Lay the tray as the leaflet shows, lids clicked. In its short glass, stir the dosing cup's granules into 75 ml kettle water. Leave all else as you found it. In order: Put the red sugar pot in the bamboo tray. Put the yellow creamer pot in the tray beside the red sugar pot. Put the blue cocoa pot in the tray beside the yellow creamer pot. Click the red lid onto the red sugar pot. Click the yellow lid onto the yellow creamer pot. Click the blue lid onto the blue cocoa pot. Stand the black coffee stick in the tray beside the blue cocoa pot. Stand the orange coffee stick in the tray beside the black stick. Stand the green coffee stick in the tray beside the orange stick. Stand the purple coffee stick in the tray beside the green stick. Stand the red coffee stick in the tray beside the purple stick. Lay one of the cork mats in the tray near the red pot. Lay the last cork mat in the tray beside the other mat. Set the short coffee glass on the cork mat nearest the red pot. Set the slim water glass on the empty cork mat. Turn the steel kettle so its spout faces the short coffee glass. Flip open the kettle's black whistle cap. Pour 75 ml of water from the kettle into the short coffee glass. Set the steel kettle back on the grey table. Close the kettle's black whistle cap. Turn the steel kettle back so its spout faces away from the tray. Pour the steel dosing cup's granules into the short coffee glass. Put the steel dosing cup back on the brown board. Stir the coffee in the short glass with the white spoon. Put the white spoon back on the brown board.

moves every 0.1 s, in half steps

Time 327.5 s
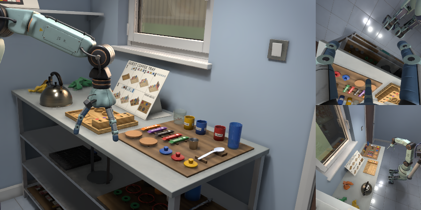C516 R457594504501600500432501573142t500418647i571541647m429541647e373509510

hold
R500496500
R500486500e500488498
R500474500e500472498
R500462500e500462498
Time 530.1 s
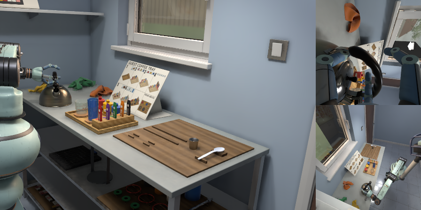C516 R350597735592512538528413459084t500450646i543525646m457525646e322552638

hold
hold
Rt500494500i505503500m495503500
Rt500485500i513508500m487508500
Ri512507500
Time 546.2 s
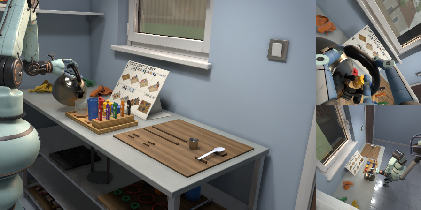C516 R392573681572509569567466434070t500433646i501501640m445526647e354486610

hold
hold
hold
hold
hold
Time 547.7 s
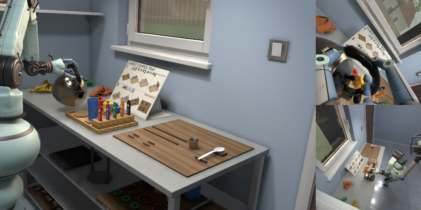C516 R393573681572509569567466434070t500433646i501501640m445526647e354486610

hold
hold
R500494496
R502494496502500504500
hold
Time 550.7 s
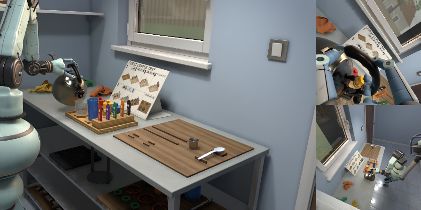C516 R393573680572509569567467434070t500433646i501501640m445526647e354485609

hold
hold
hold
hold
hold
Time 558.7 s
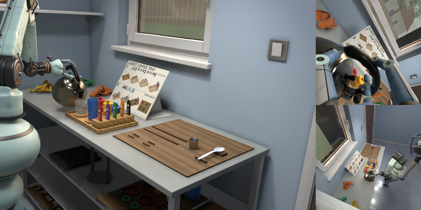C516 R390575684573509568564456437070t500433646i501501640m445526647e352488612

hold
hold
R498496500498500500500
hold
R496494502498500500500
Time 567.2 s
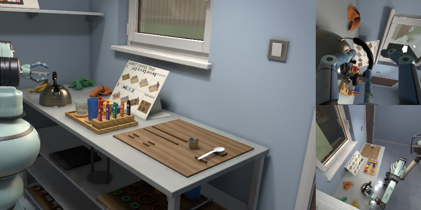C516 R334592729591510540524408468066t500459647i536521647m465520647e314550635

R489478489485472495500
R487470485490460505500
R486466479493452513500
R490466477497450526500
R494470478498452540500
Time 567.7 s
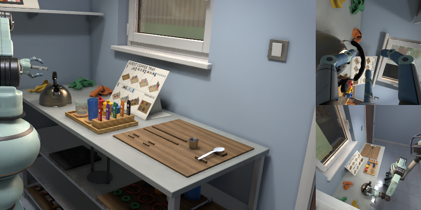C516 R330585726569519570540409485066t500459647i535521647m465520647e319515626

R498472478499456550500
R502476480497462557500
R506480483492468561500
R513482485488474563500
R519484486484482564500
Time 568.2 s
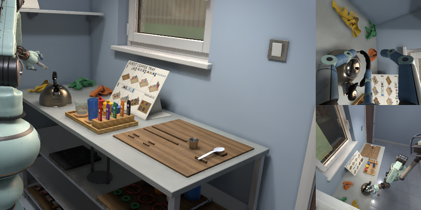C516 R330578721520549585585448510066t500459647i535521647m465520647e338488611

R523488488478486562500
R529494489470490561500
R529494491465492556500
R527496493468498541500
R525502494472502525500
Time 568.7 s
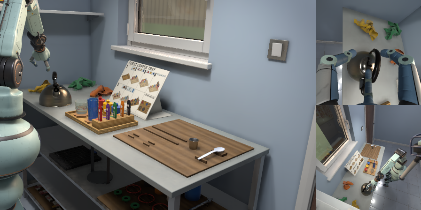C516 R335577717487569571597495523066t500459647i535521647m465520647e353481604

R522504496471502517500
R522502496473504517500
R526502496466506517500
R536504495451510515500
R542508494440518506500
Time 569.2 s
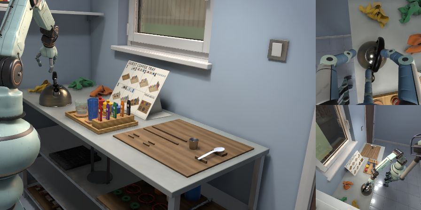C516 R343578715478588542597518513066t500459647i535521647m465520647e358485609

R546510494437524494500
R543510492440528482500
R539510492445534471500
R528508495461528474500
R510506499483512486500
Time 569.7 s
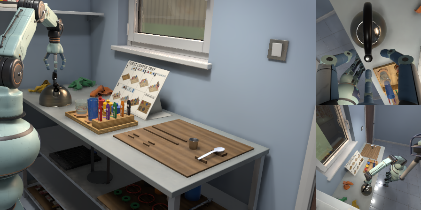C516 R354581712498600502599502483066t500459647i535521647m465520647e357501625

hold
R498500498
hold
hold
hold
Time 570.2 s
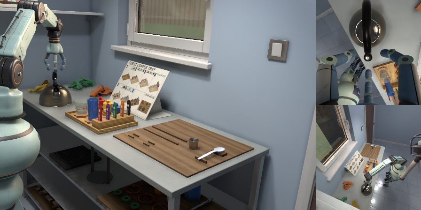C516 R354581712501600500598499482066t500459647i535521647m465520647e356503626

R498502500
hold
hold
hold
R497534506500498502500
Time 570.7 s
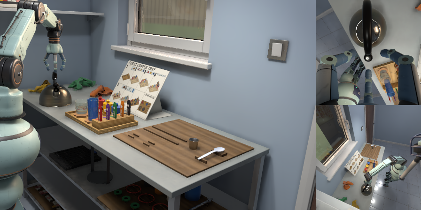C516 R354582712500600500598500483066t500459647i535521647m465520647e356503626

R493566511
R495570509
R498554504500498500500
R501538494
R505528485
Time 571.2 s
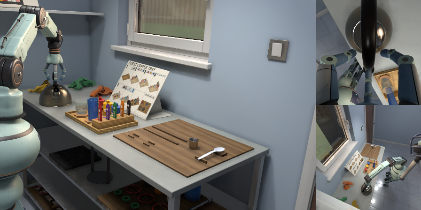C516 R353597712500600500599500484066t500459647i535521647m465520647e356508630

R508520481
R508518479
R508522479
R506524483
R503526490
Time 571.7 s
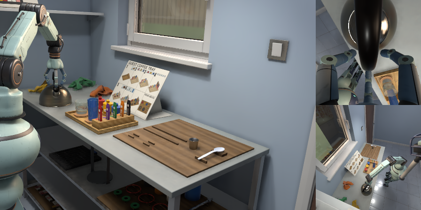C516 R355603707500600500599500484066t500459647i535521647m465520647e357506628

R502528496
R500526502
R499526506
R497524506
R497522506m507496500
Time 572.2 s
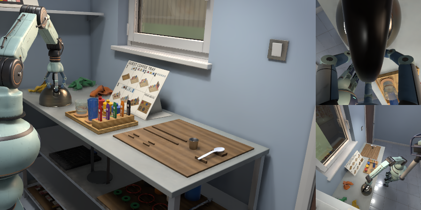C516 R355608707500600499599500484071t500459647i535521647m458524646e357508630

R497516506m509495500
Rm511494500
Rm512493500
Rm514492500
R498510504m515491500
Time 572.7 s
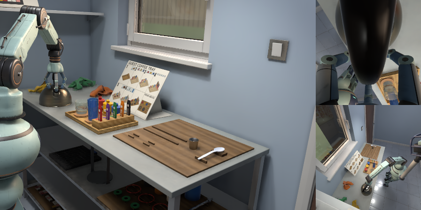C516 R355608707500600498599499484071t500459647i535521647m458525646e357509630

R500496498m516490500
R503480492m517490499
R503466490m515491498
R503454490
R500438500m495503500
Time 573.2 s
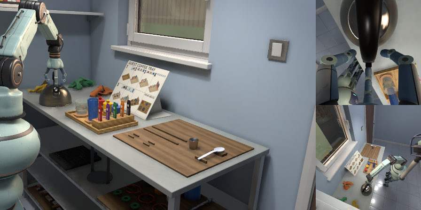C516 R356600705500600500599500484058t500459647i535521647m475514645e357503626

R497430508m491505501
R497456508m491505501
R498486504
Rm497502500
R500500500
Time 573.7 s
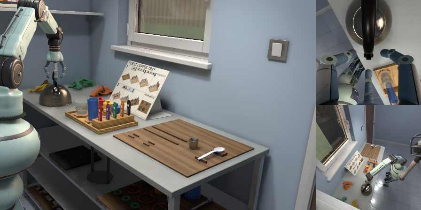C516 R355592706500600500599500484066t500459647i535521647m465520646e357500624

hold
hold
R502500500
hold
hold
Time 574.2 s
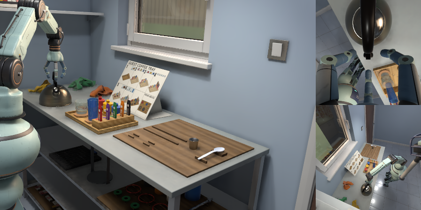C516 R356592706500600500599500484066t500459647i535521647m465521646e357500624

hold
R500486500500470500500
R500472500500438500500
R500466500502426502500
R500468500500426502500
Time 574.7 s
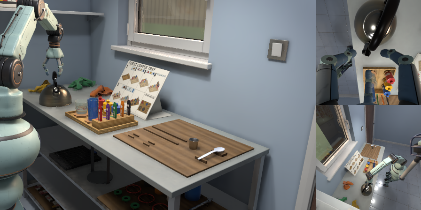C516 R356587706499600501598500521066t500459647i535521647m465521646e357499623

R502468500500426500500
R500468500500426500500
R498470502500428500500
R498474504500426500500
R499478506500426500500
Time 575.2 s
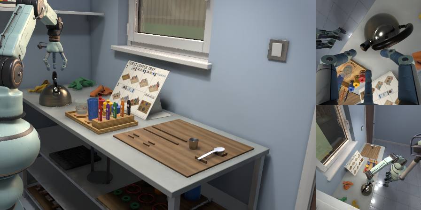C516 R355578707500600500555500583066t500459647i535521647m465521646e357497622

R497478510500424502500
R495482513500426500500
R496484517500426500500
R494488519500426500500
R492492521500426500500
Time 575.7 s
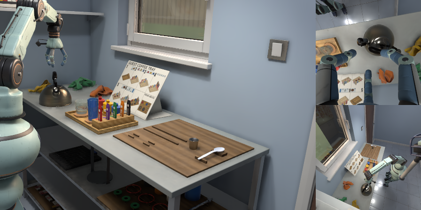C516 R354574711500600500489500599066t500459647i535521647m465521646e356500624

R490494525500424502500
R491496527500424502500
R491498529502426500500
R489500531502426500500
R487502531500426500500
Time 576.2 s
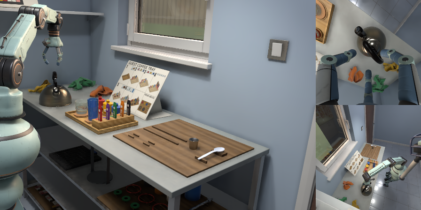C516 R351573718500600500427500568066t500459647i535521647m465521646e354509631

R487502531500424500500
R491506527500426500500
R494510521500426502500
R495516515502426502500
R497524508502426500500
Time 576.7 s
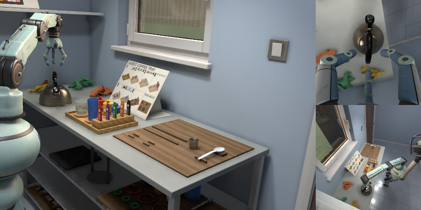C516 R349575724499600500401499511066t500459647i535521647m465521646e352524638

R498528504500426500500
R500530502500432500500
R500520502500456500500
R500504500
hold
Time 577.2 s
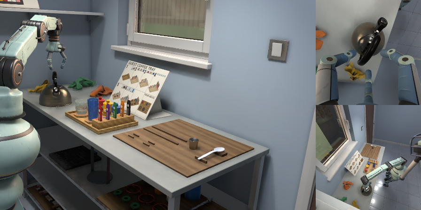C516 R349580725500600500407500464066t500459647i535521647m465521646e352525638

hold
R500524498
R500546498
R500546500
R500536502
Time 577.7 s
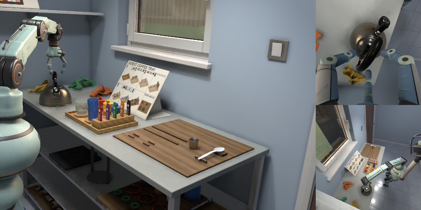C516 R349589724500600500406500465066t500459647i535521647m465521646e353524638

R500522500
hold
hold
hold
Rt500515501
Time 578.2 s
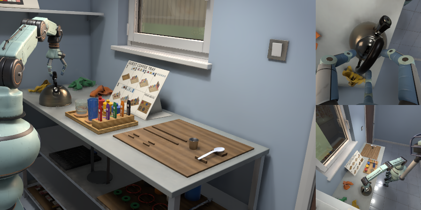C516 R349590724500600500406500465066t500460647i535521647m464521646e353524638

Rt500511503
Rt500512502
Rt500515500
Rt500517498
hold
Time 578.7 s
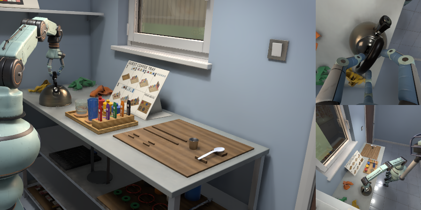C516 R349590724500600500406500465049t500484648i535521647m464521646e353524638

Rt500506498
Rt500505498
Rt500507497
Rt500508496
Rt500509496
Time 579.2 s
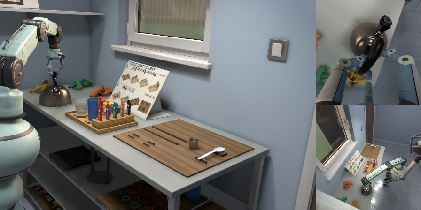C516 R349591724500600500406500465047t500488647i535521647m464521646e353524638

Rt500509496
hold
R498498500502504500500
R498498500502508500500
R498496498500514500500t500506497
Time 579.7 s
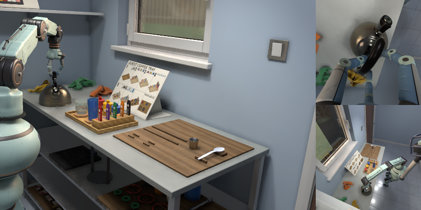C516 R349591724500600500405500469047t500489646i535522647m465523646e353523638

R498496498500520500500
R500498500500530500500
R500498500500538500500t500498501
R502498498500546500500
R502498498500550500500t500498500
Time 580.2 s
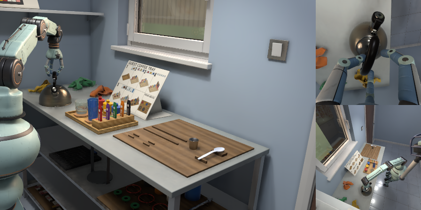C516 R349590724499600500400499501051t500485648i535521647m467527646e353523637

R504498500500556498500t500502498
R504498500500562498500t500508496
R502498498500564500500t500514494
R500498496500564500500
R500498498498564500500
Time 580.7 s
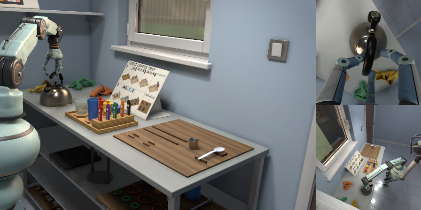C516 R349591724500600501416499555051t500485648i535521647m468530646e353522637

R502498498498564500500
R502498498500564500500
R502498498500564498500
R502498498498564498500
R500498498498564500500
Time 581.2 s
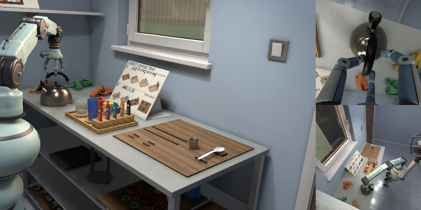C516 R350591724500600500460500592051t500486647i535521647m468531646e353521637

R500498498500564500500
R502498496500564500500
R502498496498564500500t500504499
R500498498498562500500t500506498
R500498500498564500500t500509497
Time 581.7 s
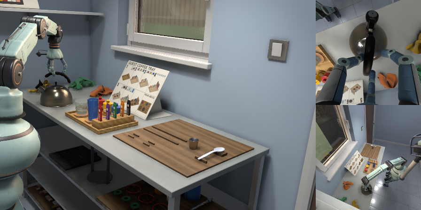C516 R350591723500600500517500599052t500483649i535521647m470531646e353521637

R500498498500566500500t500515494
R502500498500562500500t500519491
R500498498500556500500t500522488
R500498500500550500500
R500498500498542500500
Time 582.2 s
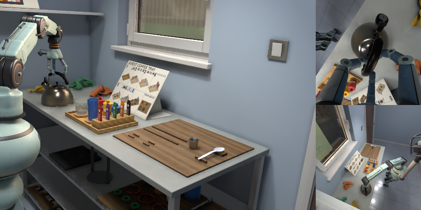C516 R350591723500600501563500578048t500493645i535522647m466533646e353520636

R500498498498534500500
R500498498500528500500t500491504
R500498498500520502500t500486505
R500498498500512502500t500483505
Rt500492502
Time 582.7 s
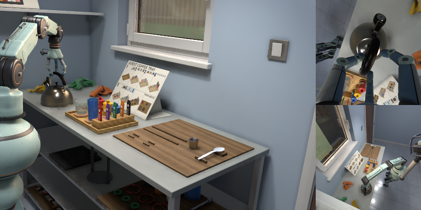C516 R350590723500600500576500565055t500480649i535521647m463527647e353520636

R498500498500502500500t500504499
Rt500510497
Rt500509497
Rt500494498
Rt500491497
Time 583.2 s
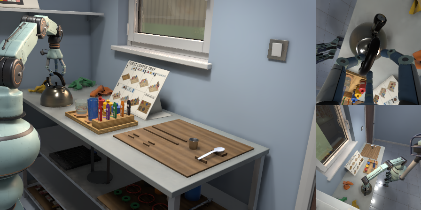C516 R350590723500600500576500565053t500483648i535521647m463525647e353520636

Rt500491497
Rt500488498
Rt500482501
hold
hold
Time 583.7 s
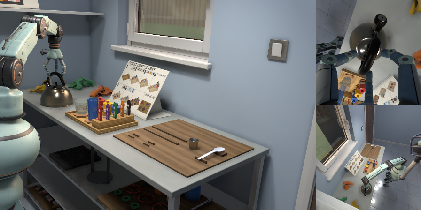C516 R350590723500600500576500565068t500460646i535521647m463525647e353520636

hold
hold
hold
R498478500
R498456500
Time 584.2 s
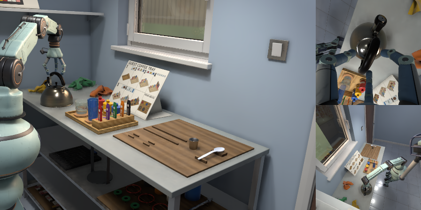C516 R350587723500600500576500565068t500459646i535521647m464523646e353520636

R500446500
R502452500
R502472500
hold
hold
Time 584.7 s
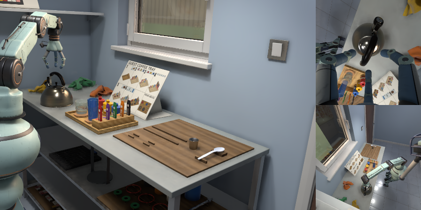C516 R350579723500600500576500565067t500459646i535521647m464521646e353519636

hold
Rt500479500i504502500m497501500
Rt500485501
Rt500478498i503501500
Rt500474494
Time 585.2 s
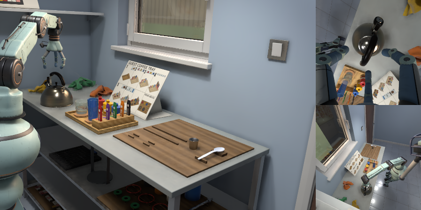C516 R350579723500600500576500565083t500441647i538522647m462522646e353519636

Rt500476494m499501500
Rt500483495
Rt500490497
Rt500492498
Rt500493499
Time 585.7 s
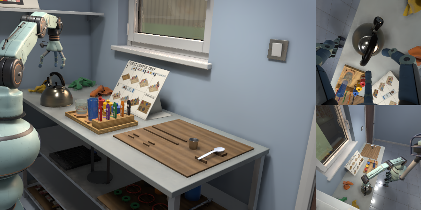C516 R350579723500600500576500565103t500411639i539522647m461523646e353519636

Rt500494498
Rt500493498
Rt500493497
R500496500t500493497
R500472496t500493496
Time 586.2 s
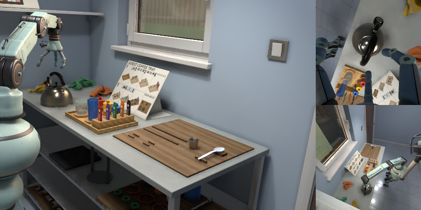C516 R350579723500600500576500565110t500401636i539522647m461523646e353520636

R503450490t500493496
R525452471496494498500t500494496
R552468455490486497500t500495497
R577484440486480497500t500495496
R594496429483476496500t500495496
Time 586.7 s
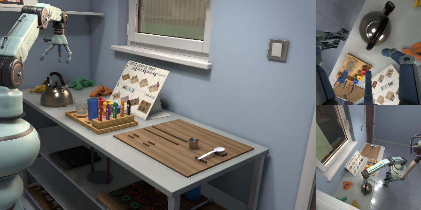C516 R363569711502600493568504573117t500390629i539522647m461523646e358509630

R597500424481474494500t500495496
R597500422481474494500t500498498
R597500424481474494500t500499499
R599500424481474494500
R599500424481474494500t500501500
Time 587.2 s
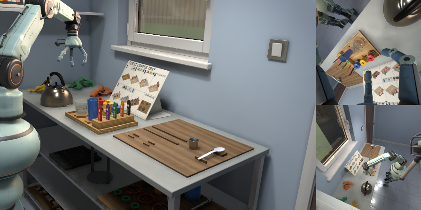C516 R387569692510597480551513585119t500387626i539522647m461523646e368497620

R601502422481474494500t500501500
R599502424481474494500
R597500424481474494500t500502501
R599500424481474494500
R599502424481474494500
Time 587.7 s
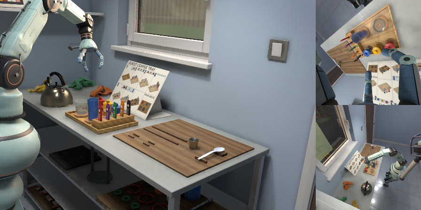C516 R415570671521592468530525592118t500389628i539522647m461523646e376490611

R601502424481474494500
R599500424481474494500
R599500424481472492500
R599502424483472492500
R597506424483474494500
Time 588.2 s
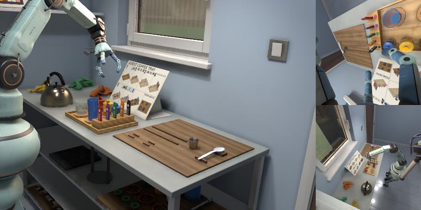C516 R445570647537584460505541591117t500390628i539522647m461523646e383485602

R599514424481474494500
R598524428480476496500
R598532428476478498500
R594544431474480501500
R592556433472482503500
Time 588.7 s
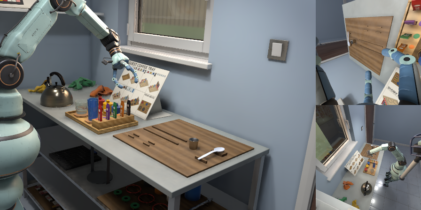C516 R471578626546574451487560579117t500390628i539522647m461523646e393488599

R588562435472484503500
R588564435472484503500
R588564433472482503500
R588566435472482503500
R588566435472484503500
